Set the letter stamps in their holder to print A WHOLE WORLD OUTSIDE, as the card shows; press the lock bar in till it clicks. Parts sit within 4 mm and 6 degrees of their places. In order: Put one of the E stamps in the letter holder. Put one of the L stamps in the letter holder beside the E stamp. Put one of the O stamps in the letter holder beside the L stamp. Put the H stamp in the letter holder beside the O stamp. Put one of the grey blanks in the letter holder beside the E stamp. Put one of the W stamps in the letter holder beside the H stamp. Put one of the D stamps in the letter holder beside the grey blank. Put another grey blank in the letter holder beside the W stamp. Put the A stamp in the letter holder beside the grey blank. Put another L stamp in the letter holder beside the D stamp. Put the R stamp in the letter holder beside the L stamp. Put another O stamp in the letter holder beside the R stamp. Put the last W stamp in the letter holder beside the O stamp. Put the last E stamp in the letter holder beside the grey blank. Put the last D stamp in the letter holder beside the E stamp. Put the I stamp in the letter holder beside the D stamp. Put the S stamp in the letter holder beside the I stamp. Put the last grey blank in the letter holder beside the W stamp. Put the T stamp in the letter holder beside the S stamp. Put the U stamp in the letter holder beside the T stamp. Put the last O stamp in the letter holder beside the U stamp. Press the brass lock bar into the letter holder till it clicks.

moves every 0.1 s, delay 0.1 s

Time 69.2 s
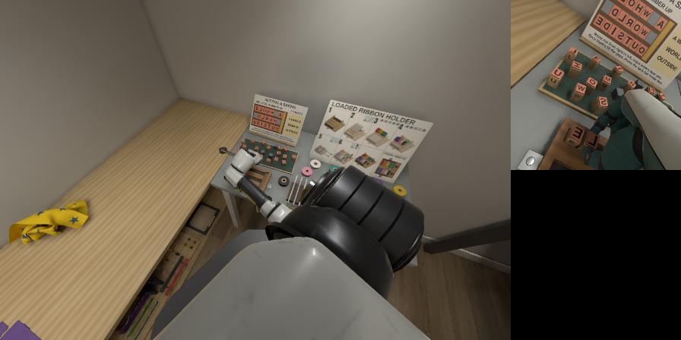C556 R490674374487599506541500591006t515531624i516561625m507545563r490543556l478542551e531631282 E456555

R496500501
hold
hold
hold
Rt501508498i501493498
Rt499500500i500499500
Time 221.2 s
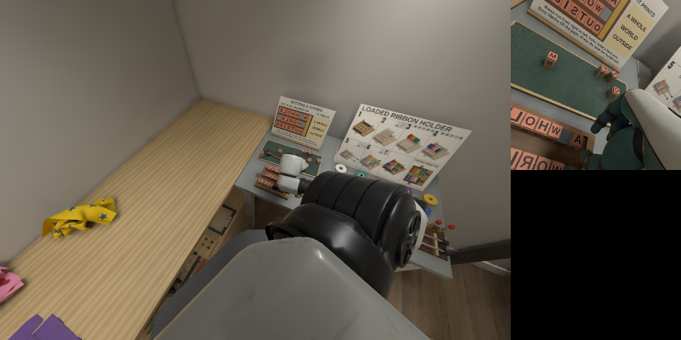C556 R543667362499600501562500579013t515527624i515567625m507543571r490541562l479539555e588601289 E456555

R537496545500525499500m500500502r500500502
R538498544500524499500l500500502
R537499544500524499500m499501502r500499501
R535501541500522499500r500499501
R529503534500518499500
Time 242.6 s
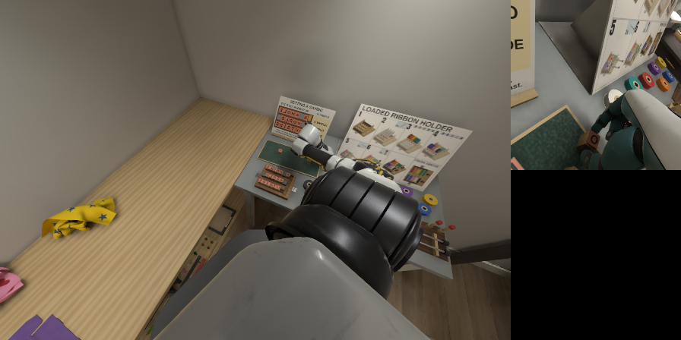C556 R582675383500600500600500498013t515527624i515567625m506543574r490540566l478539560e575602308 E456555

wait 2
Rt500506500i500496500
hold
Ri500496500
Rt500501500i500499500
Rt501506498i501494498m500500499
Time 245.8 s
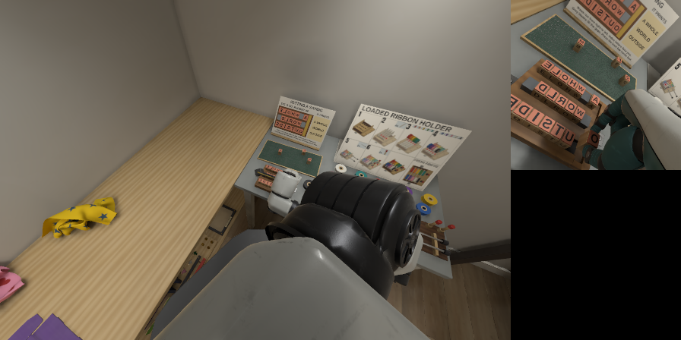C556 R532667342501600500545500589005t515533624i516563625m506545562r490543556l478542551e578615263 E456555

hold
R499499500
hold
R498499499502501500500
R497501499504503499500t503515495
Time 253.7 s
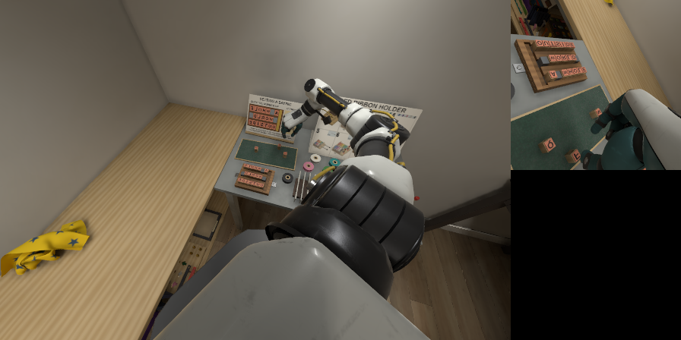C556 R539645398496599513404500474013t515527624i515566626m506544574r490541566l479539559e576578325 E456555

B483493425
B482492423
B483492426
B484493429
B485494435
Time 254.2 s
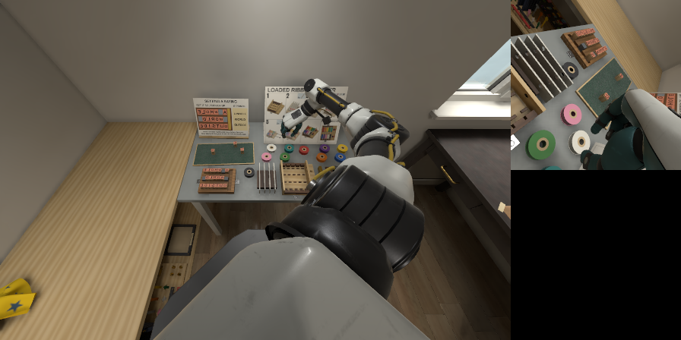C556 R539645398496599513404499474013t515527624i515566626m506544574r490541566l479539559e576578325 E456555

B486494442
B489495452
B492496463
B494497475
B497498487
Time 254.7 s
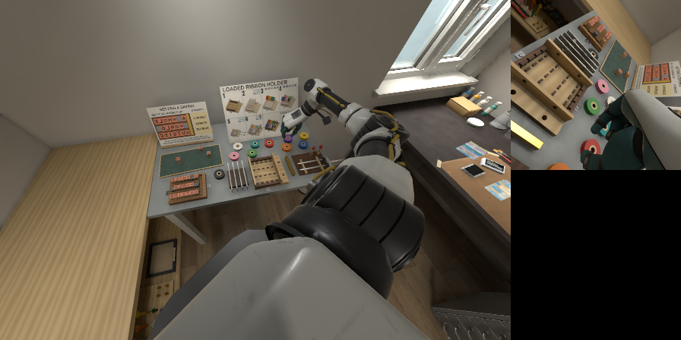C556 R539645398496599513404499474013t515527624i515566626m506544574r490541566l479539559e577578324 E456555

hold
hold
hold
hold
hold
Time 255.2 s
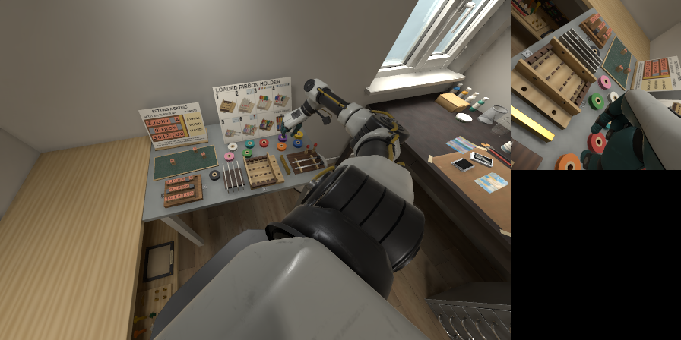C556 R539645398496599513404499474013t515527624i515566626m506544574r490541566l479539559e576578325 E456555

R500510498
R499521498
R498528498
R498529498
R499529498
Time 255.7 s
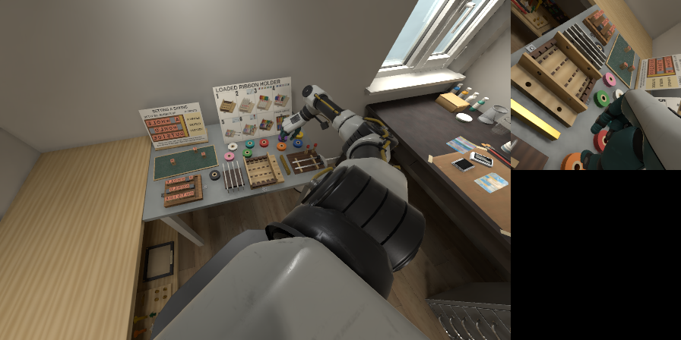C556 R539651398496599513404499474013t515527624i515566626m506544574r490541566l479539559e572584325 E456555

R499527498
R499526498
R499522498
R499512498
R499502498501499499500
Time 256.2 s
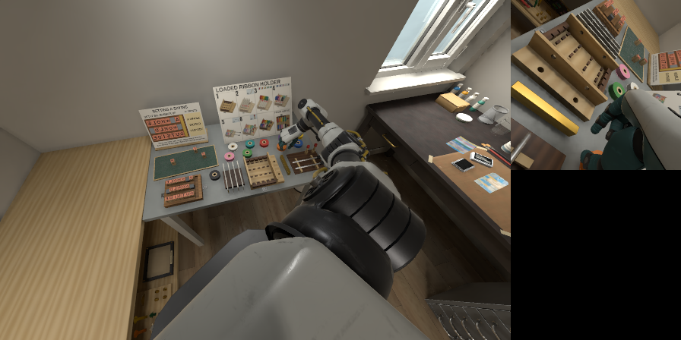C556 R539668398495599513404499474013t515527624i515566626m506544574r490541566l479539559e561593327 E456555

hold
hold
hold
R500498498
R499500492
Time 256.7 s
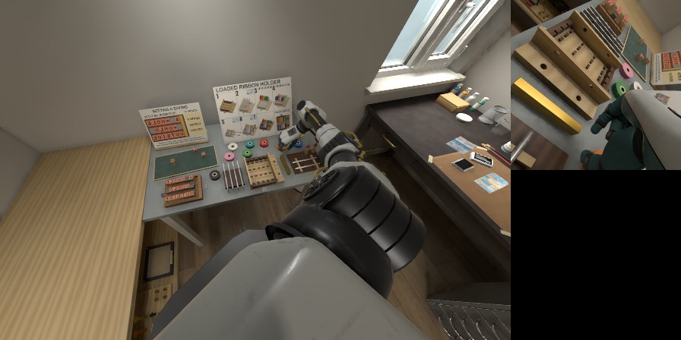C556 R539669398496599514404500473013t515527624i515566626m506544574r490541566l479539559e560594327 E456555

R497503481
R496505471
R495505468
R495505475
R497504487
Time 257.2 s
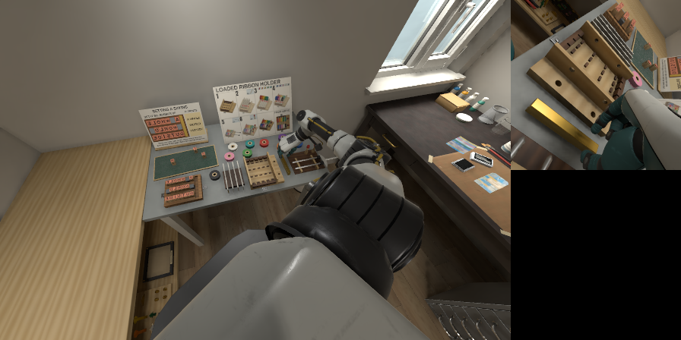C556 R537673387497599514404500473013t515527624i515566626m506544574r490541566l479539559e572593319 E456555

R498504497
R499506499
R499507499
R499506499
R499504499
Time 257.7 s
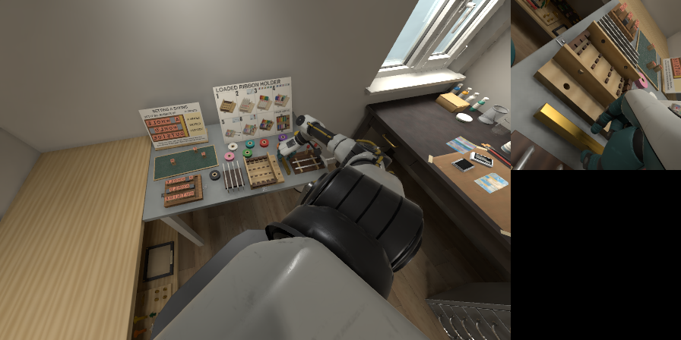C556 R537676386496599514404500473013t515527624i515566626m506544574r490541566l479539559e573594317 E456555

hold
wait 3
Rt500504500i500495500
hold
Rt500504500i500494500
Rt500504500i501494500
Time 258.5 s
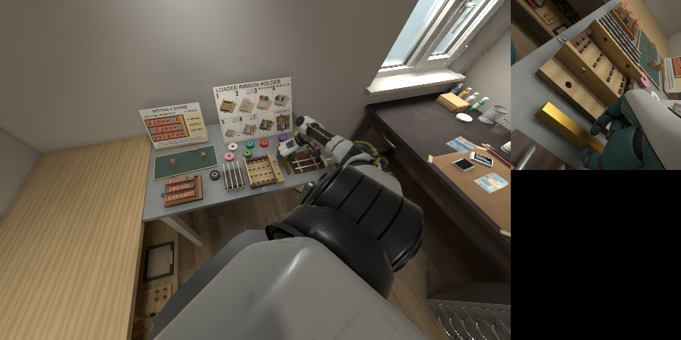C556 R537678386496599514404500473009t515530624i515563626m506544574r490541566l479539559e571596317 E456555

Ri501494500
Rt500504500i500499499
Rt500504499i501493498
Rt501515495i503482493m500500497r500500498l500500498
Rt503525489i506472487r500500497l501500497
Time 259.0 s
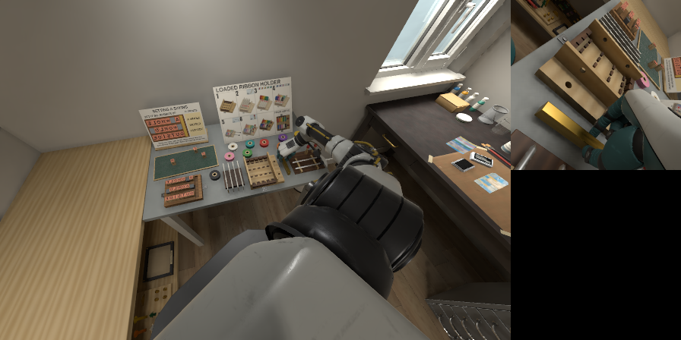C556 R537677386496599514404500473003t515533624i516559626m506544574r490541566l479539559e572596318 E456555

Rt503529487i506469485m500500497
Rm500500497r500500497l501501497
R500497498m500500497r500500497
Rm500500497l500500498
Rm500500497r500500497l500500498
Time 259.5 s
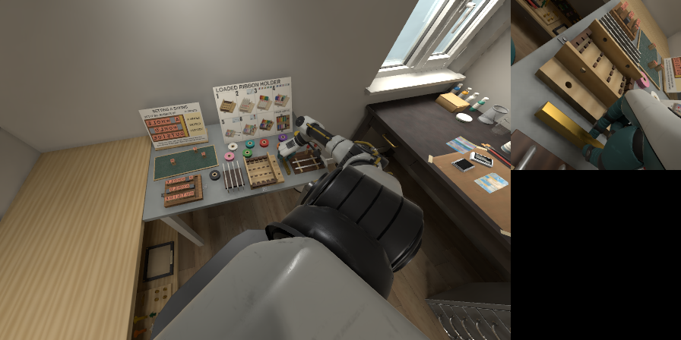C556 R537677386496599514404500473001t515534624i516557626m507544569r490541561l479540555e572596317 E456555

R499497499
Rm500500497r500501497l500501498
R499495499
R499485499m500500497r500501498l500501498
R500476500
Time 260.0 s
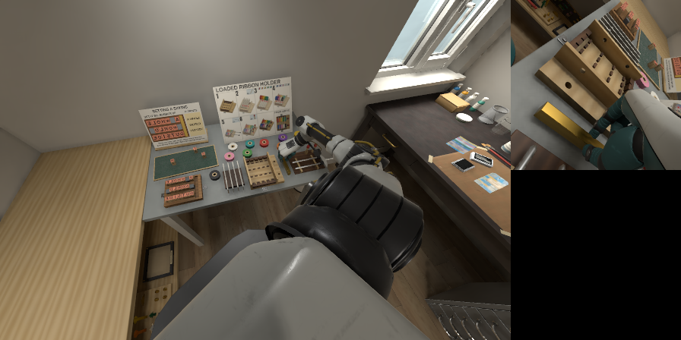C556 R537677386496599514404500473001t515534624i516557626m507544565r490541558l478541552e572595317 E456555

R501474507
R502477515m500501499r500501499l500501499
R502483524
R503489528
R501485519
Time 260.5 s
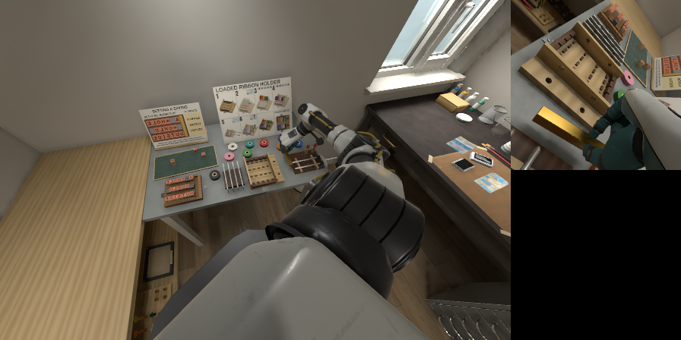C556 R538667394496599514404500473002t515534624i516557626m507545563r490542556l478542550e571591321 E456555

R499476508
R500469501500501499500
R499467497
R489470492
R475474488499500500500
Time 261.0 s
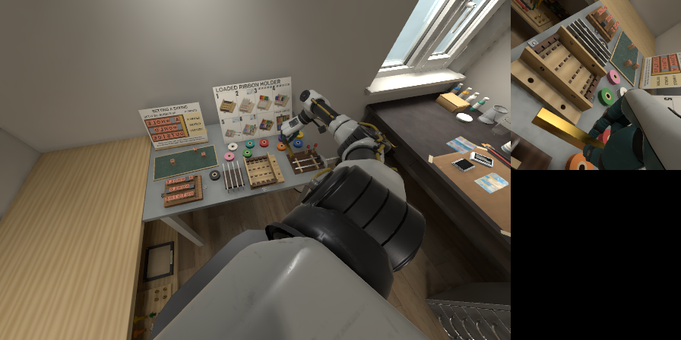C556 R538655398497599514404500474002t515534624i516557626m507545563r490542556l478542550e570587325 E456555

R458482482498500500500
R445490477498500499500
R440495474498500499500
R439495474497501500500
R439496474
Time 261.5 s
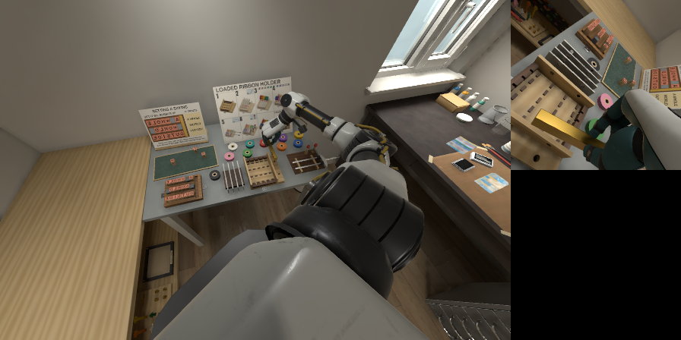C556 R513649387498599511404501474002t514535624i516557626m507545563r490542556l478542550e574587322 E456555

R440496474498500500500
R440497474498500500500t505528487r499501499
R439497475498500500500
R440498475498500499500
R439497474498501499500
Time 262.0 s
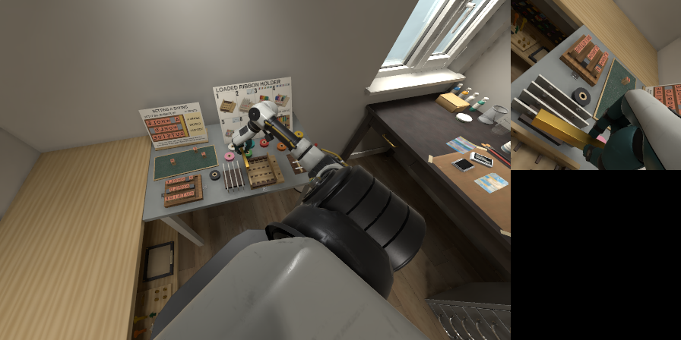C556 R485649376498600507403500474002t515535624i516557626m507545563r490543556l478542550e554608317 E456555

R440498475498501499500
R439498475498500500500
R441498475498500500500
R441499474498500500500
R440501474498500499500
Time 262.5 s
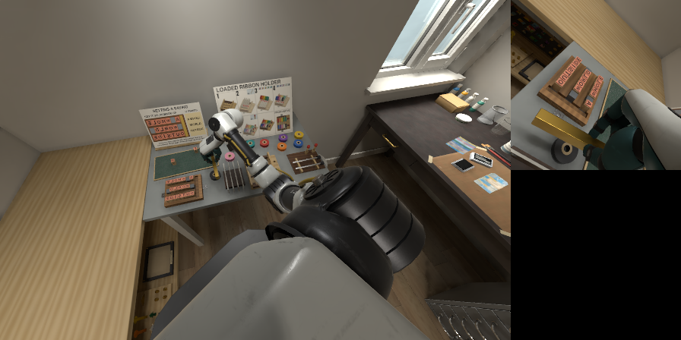C556 R450649362499600503403500475002t515535624i516557626m507545563r489543556l478542550e520620308 E456555

R443504475498501499500
R462512483
R484522492
R498527498
R502528499
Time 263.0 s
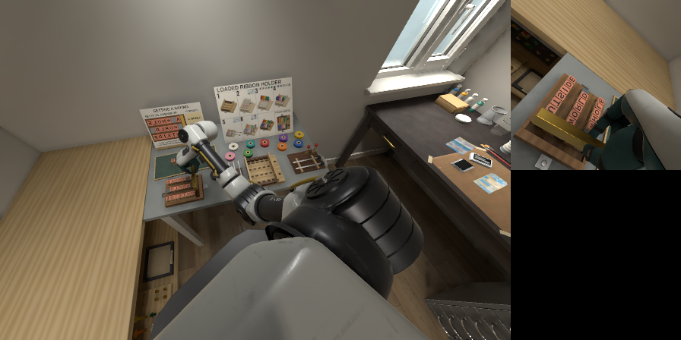C556 R430656354500600500403500476002t515535624i516557626m507545563r489543556l478542550e498619299 E456555

R501526499
R500524498
R499514498
R500504498
hold
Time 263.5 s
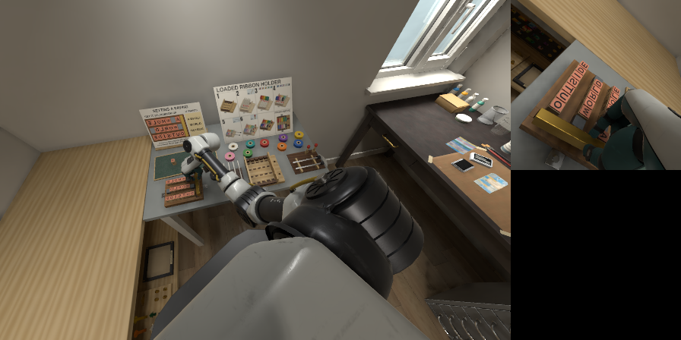C556 R430670353500600500403500476002t515535624i516557626m507545563r489543556l478542550e498620298 E456555

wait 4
R500497499
hold
hold
R500498499499500501500
R499499499497501502500
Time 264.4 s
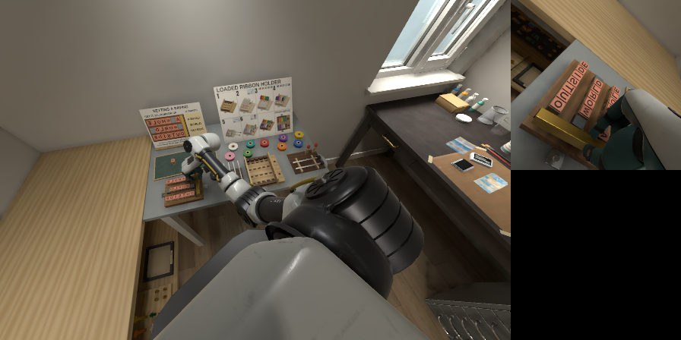C556 R430670354500600500403500476002t515535624i516557626m507545563r489543556l478542550e499620298 E456555

R498500499497502503500
R497500499497502503500
R498500498497501503500t505528487i506470484
R498499499498501503500
R499499499499501502500
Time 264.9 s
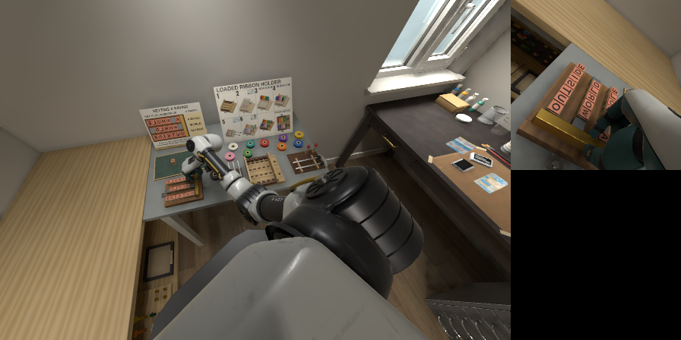C556 R429671353495600495403494478002t515535624i516557626m507545563r489543556l478542550e500620299 E456555

R499500499
R500501498
R500501498
R500501498
R499501499
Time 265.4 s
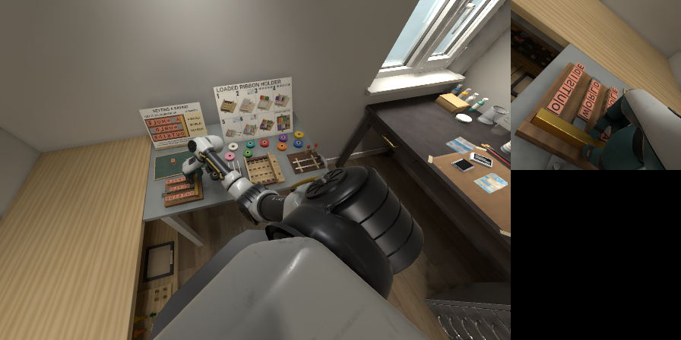C556 R429672353493600494403492479002t515534624i516557626m507545563r489543556l478542550e500620299 E456555

R500501499
R500501499
hold
hold
hold
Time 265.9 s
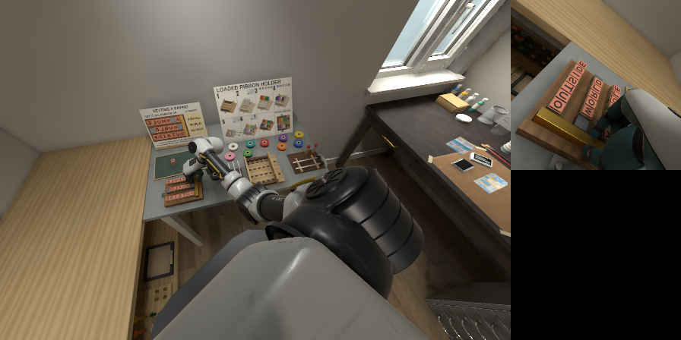C556 R428674353493600494403492479002t515534624i516557626m507545563r489543556l478542550e500620300 E456555

R500502499
R500506499
R501508499
R501511499
R501512499
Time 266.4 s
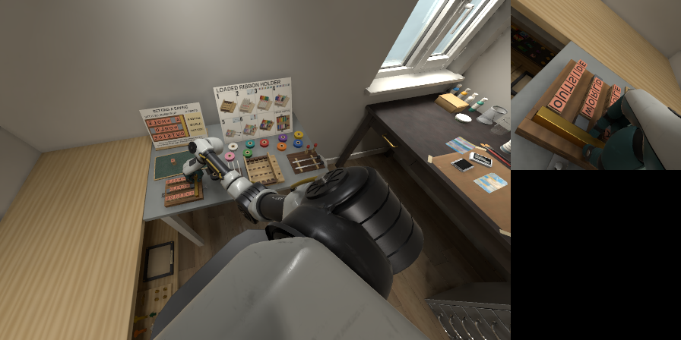C556 R428675354492600495403492479002t516534623i516557625m507545563r489543556l478542550e499619301 E456555

R501513498t503528488
hold
hold
R501507499
R502503499
R501500499
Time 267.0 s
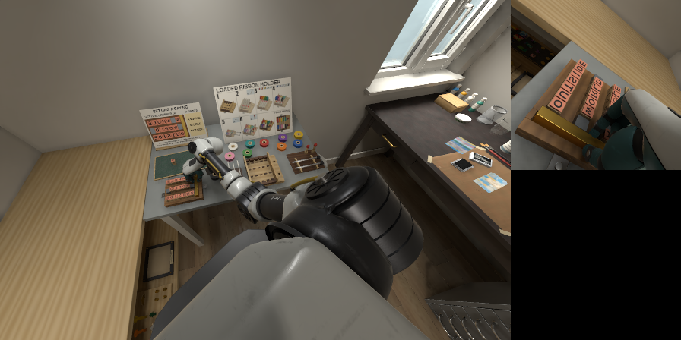C556 R427675354493600495403492479002t516534623i516557625m507545563r489543556l478542550e499619301 E456555

R501497499
R501496499
R501495499
hold
hold
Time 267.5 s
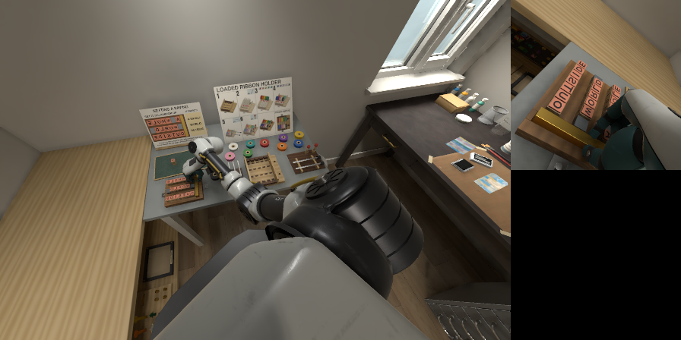C556 R428674353493600494403492479002t515534624i516556625m507545563r489543556l478542550e500620300 E456555

hold
R500502499499499500500
R500507499499498499500
R500509499
R500512499
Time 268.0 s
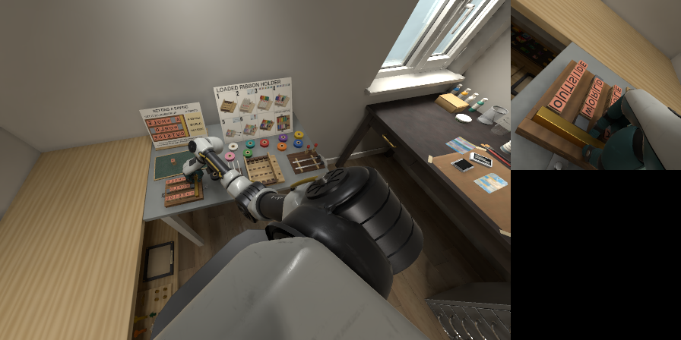C556 R428675354493600494403492478002t516534624i516556625m507545563r489543556l478542550e499619301 E456555

R501514499
R501515499499500499500
hold
hold
hold
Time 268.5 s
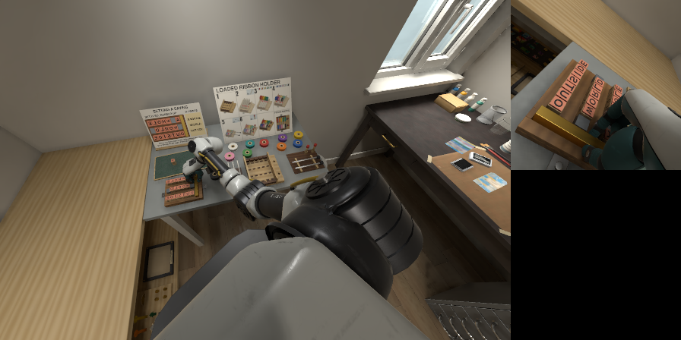C556 R427675355493600494403492477002t516534624i516556625m507545563r489543556l478542550e497618303 E456555

R501508499
R501502499
R501499499
R501496499
R501495499
R500494499
